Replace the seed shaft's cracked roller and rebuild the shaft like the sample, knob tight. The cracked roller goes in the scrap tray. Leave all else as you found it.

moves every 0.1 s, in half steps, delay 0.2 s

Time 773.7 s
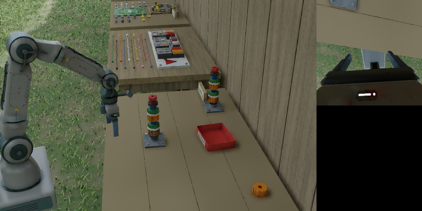C528 R443711601499600499536500407110e376606568

hold
R500496500
R500484500e500486500
R500470500e500468500
R500456500e500456500
R500448500e498454498
R500446500e495454497
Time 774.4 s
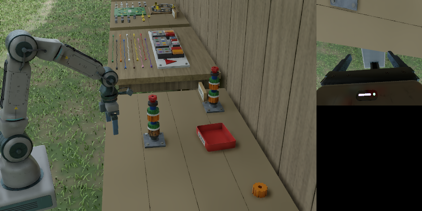C528 R443707601499600499536500407110e376601568

R500450500e498456498
R500456500e500456500
R500458500e502456502
R500456500e500454502
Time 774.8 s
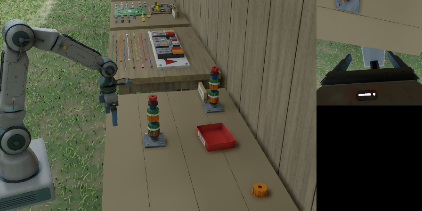C528 R443697601499600499536500407110e375592567

R500456500e500454500
R500454500e500454500
R500456498e500454500
R500458500e502456502
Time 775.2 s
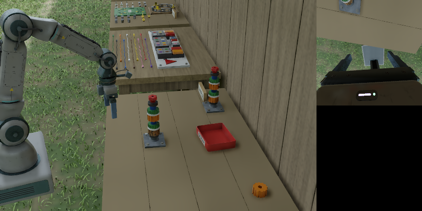C528 R442688602499600499536500407110e376583567

R500468500e507458503
R500482500e507472503
Re502490502
hold
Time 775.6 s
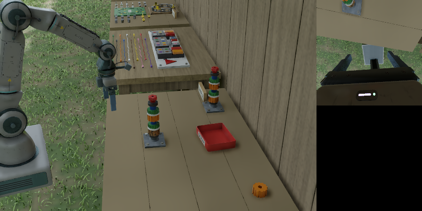C528 R443680601499600499536500407110e376575568

hold
hold
hold
R500484498503498495500
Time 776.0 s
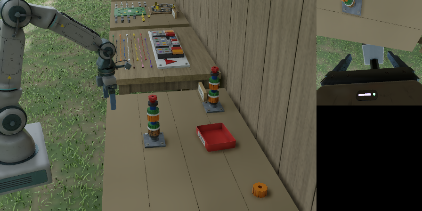C528 R442680601499600499536500407110e376575568

R499464496506496489500
R497434492509494480500
R495414491510492474500
R495400491512492470500
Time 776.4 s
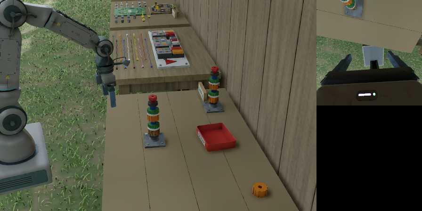C528 R442673601506600503538501407110e370573563

R493396491513492468500
R493394491515490467500
R493394493515490469500
R495398493516490471500
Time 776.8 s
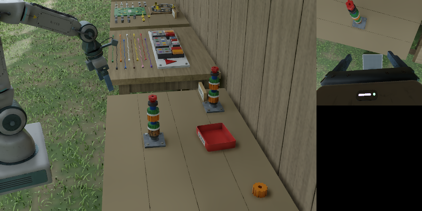C528 R441653599527595513544500410110e351572551

R497406492514492474500
R497426492511494478500
R495450497508496485500
R498476498
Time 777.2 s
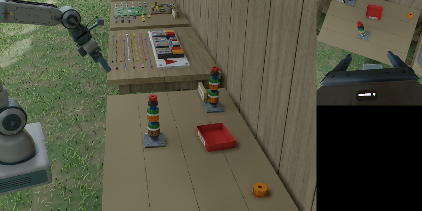C528 R440634597543587524549500413110e337575542

R500492500502498498500
R502500500
hold
hold
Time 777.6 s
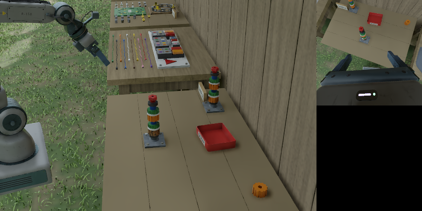C528 R440631597546585527550500414110e335575540

B500500499
B500500490
B500500474
B500500453
R502500498 B500500439
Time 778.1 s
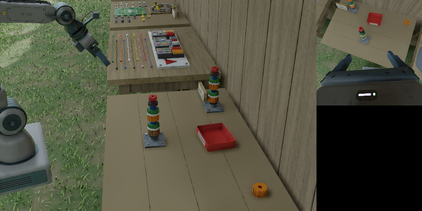C528 R441631595547585525548500412110e335575541

B500500432
R502500498500502500500 B500500433
B500500439
R500500500 B500500452
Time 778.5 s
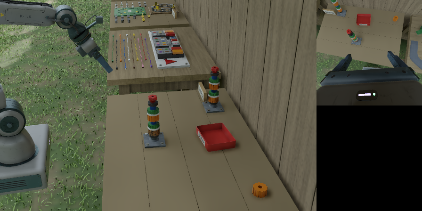C528 R447631576550585517531500405110e334575542

B500500471
B502500487
R498500502 B508500486
R500500502 B518500470
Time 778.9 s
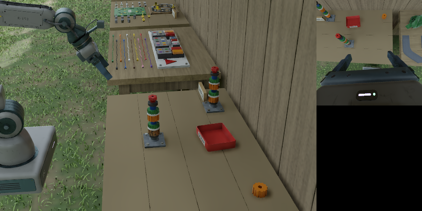C528 R450631565552585511521500402110e333575543

B529499450
R506502497 B537498436
B540497431
B538498433
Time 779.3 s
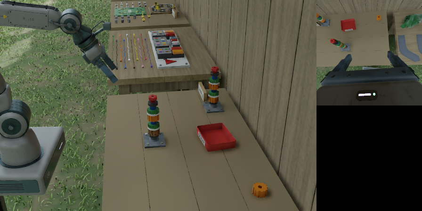C528 R461631553553585505510500400110e342575544

B532498444
B524499459
B513499477
hold
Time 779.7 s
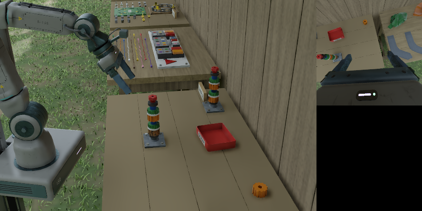C528 R473631533553585496493500400110e355575544

R496498503
hold
R502500502500498500500
R502500500
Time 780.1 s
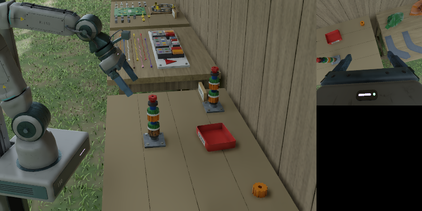C528 R474631532553585496492500400110e356575544

hold
hold
hold
B500500500
R503500504
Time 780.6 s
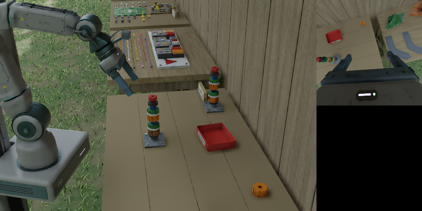C528 R474631532553585496493500400110e356575544

R510504513505502503500
R522508525507502505500
R534512537511504508500e545490489
R543516552514504510500e558488485
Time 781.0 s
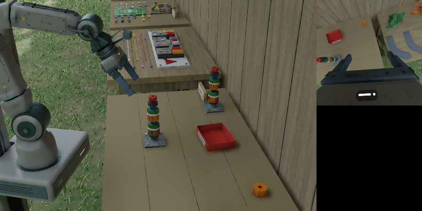C528 R476632535551586498492502400110e358574544

R547524568516506514500e573488491
R554530585517508516500e585490501
R556536601515508520500e597494509
R554544615516510522500e604498520
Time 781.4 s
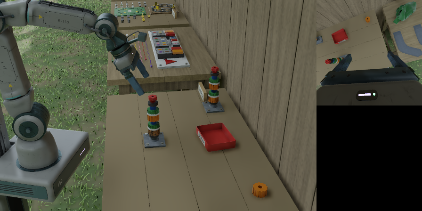C528 R485636548543590505487511401110e373572542

R548552628514512522500
R540560641512512524500
R530566651508512525500e603518561
R520572657506512523500e595526576
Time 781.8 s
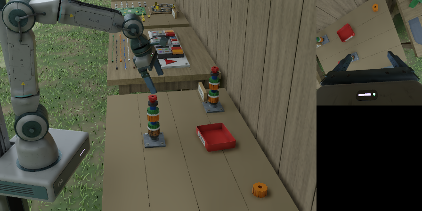C528 R495646573529595510477517404110e394573548

R505576659501514522500e582534586
R491578653499514520500e571540590
R480578647497512521500e557542592
R471576636495510517500e544544590
